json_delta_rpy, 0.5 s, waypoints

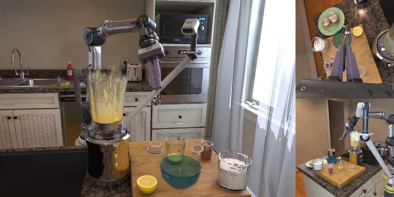R 382 257 326, 59 8 -81, -33 -88 -33, 6. Camera 1061 137 464, -96 13 -25, 13 99 1

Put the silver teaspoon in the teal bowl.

{"arm": {"position": {"x": 63.1, "y": 59.2, "z": -140.5}, "rotation": {"roll": -19.3, "pitch": 12.2, "yaw": 25.0}, "grip": 0.00}}
